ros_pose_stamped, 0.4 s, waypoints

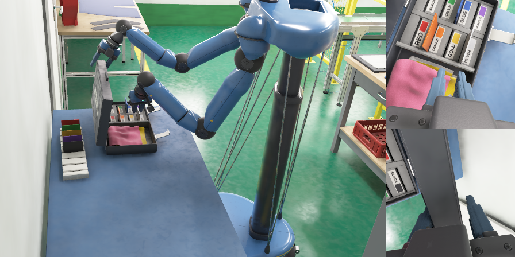R 763 -71 251, 49 19 -85, 80 30 53, 52. L 542 69 127, 25 -43 -87, -86 -50 0, 20. Base. Camera 139 1868 1102, 7 -86 -50, -99 -12 8
right_pose: {position: {x: 0.7629, y: -0.0710, z: 0.2505}, orientation: {x: 0.549, y: 0.790, z: 0.227, w: 0.155}}
right_gripper: {position: 0.0516}
left_pose: {position: {x: 0.5415, y: 0.0688, z: 0.1272}, orientation: {x: 0.838, y: -0.481, z: 0.224, w: 0.130}}
left_gripper: {position: 0.0202}
base: {forward: 0.0000, left: 0.0000, turn_left: 0.000}

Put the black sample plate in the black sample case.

right_pose: {position: {x: 0.7629, y: -0.0709, z: 0.2506}, orientation: {x: 0.549, y: 0.790, z: 0.227, w: 0.156}}
left_pose: {position: {x: 0.5399, y: 0.2138, z: 0.1389}, orientation: {x: 0.920, y: -0.295, z: 0.246, w: 0.080}}
base: {forward: -0.0001, left: -0.0001, turn_left: 0.000}
